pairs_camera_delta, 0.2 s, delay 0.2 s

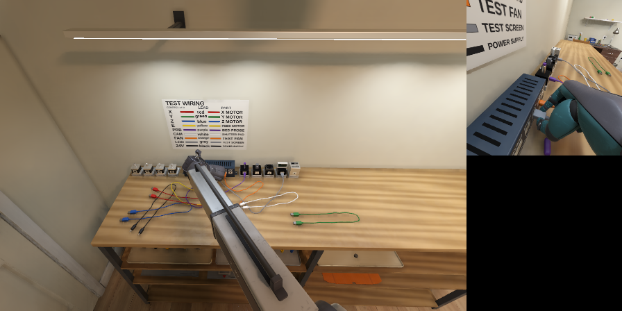R -79 103 1149, 2 35 94, 100 3 -3, 0, tips 13 37 121, 17 63 122, 7 33 70, -8 29 64, -17 31 57. Base. Camera 1704, 0 -77 -63

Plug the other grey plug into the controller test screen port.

position x=+2 y=-5 z=-11 rotation rx=+0.2 ry=-0.2 rz=-0.1 thumb thumb_x=+1 thumb_y=-2 thumb_z=+0 index index_x=-1 index_y=+2 index_z=+0 middle middle_x=+0 middle_y=+0 middle_z=+0 ring ring_x=+0 ring_y=+0 ring_z=-1 little little_x=+0 little_y=+0 little_z=+1 | base forward=+0 left=+0 turn_left=+0.0
